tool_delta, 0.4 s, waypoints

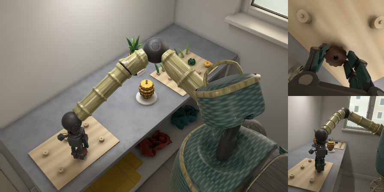R -319 1164 719, 0 100 -1, 18 2 98, 57. Base. Camera 1997, 0 73 68, 100 1 0

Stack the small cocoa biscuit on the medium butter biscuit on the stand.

R479537454500500500497 B500500500
